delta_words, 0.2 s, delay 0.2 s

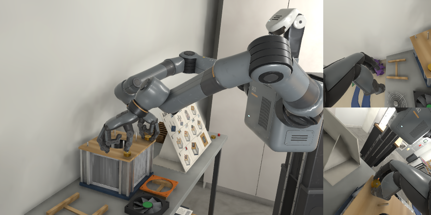R -30 504 1222, -1 100 1, 97 1 -26, 22, tips 16 28 123, 25 67 125, 6 66 124, -13 40 62. L -118 414 896, 0 100 0, 100 0 9, 44, tips 17 -16 124, 26 -77 125, 6 -77 124, -13 -40 67. Base. Camera 697, 2 29 96, 100 -6 0

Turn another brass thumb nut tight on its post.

R right 1 up 1 away 1 tipnear 1 cw 50 close 15t502510497i500495499m500495498r500500496 L right 0 open 1t500501500i500500500m500500500r500500500 B500500500
